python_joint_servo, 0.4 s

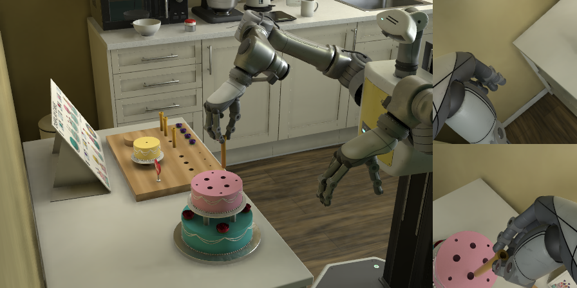R joints 110 35 -78 100 78 -74 74, 638 112 308, 0 0 -100, 94 33 0, 7, tips 17 39 134, 26 63 135, 6 61 135, -11 47 60. L joints 83 119 -64 103 -71 69 -172, 463 500 344, 1 0 -100, -100 0 -1, 104, tips 9 10 133, 25 -112 135, 6 -113 135, -11 -113 131. Torso joints 582. Base. Camera 956 1390 947, -20 -87 -45, -97 23 -1
right.servo_j([1.927, 0.603, -1.363, 1.739, 1.363, -1.285, 1.297])
right.gripper.move(0.007)
right.move_thumb(0.017, 0.039, 0.134)
right.move_index(0.026, 0.063, 0.135)
right.move_middle(0.006, 0.061, 0.135)
right.move_ring(-0.011, 0.047, 0.060)
left.servo_j([1.445, 2.079, -1.122, 1.799, -1.243, 1.207, -3.004])
left.gripper.move(0.104)
left.move_thumb(0.009, 0.010, 0.133)
left.move_index(0.025, -0.112, 0.135)
left.move_middle(0.006, -0.113, 0.135)
left.move_ring(-0.011, -0.113, 0.131)
torso.move(0.582)
base.move(0.000, 0.000, 0.000)

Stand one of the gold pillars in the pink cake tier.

right.servo_j([1.881, 0.611, -1.386, 1.796, 1.271, -1.254, 1.370])
right.gripper.move(0.000)
right.move_thumb(0.014, 0.051, 0.130)
right.move_index(0.024, 0.054, 0.132)
right.move_middle(0.006, 0.057, 0.133)
left.servo_j([1.445, 2.080, -1.122, 1.798, -1.243, 1.206, -3.005])
